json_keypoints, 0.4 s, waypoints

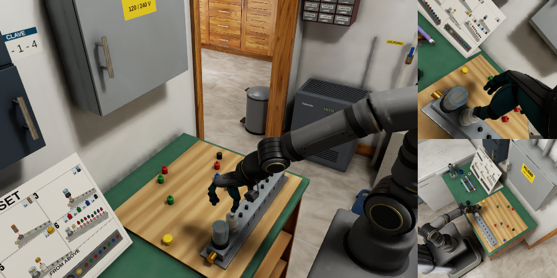R 414 139 974, 0 6 -100, 100 2 0, 40, tips 13 13 104, 18 66 105, 3 65 105. Base. Camera 113 639 1579, 47 -68 -57, -83 -55 -2
{"arm": {"points": [413.3, 131.5, 1093.7, 383.6, 138.3, 973.8, 443.5, 139.7, 974.0], "thumb": [12.6, 12.8, 104.3], "index": [17.6, 65.6, 105.5], "middle": [2.9, 65.3, 105.4]}, "base": [0.0, 0.0, 0.000]}

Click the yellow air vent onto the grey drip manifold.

{"arm": {"points": [485.2, 149.9, 1051.4, 452.2, 198.0, 942.4, 512.1, 198.6, 940.9], "thumb": [12.4, 12.5, 104.3], "index": [17.7, 65.9, 105.7]}, "base": [0.1, -0.1, 0.000]}
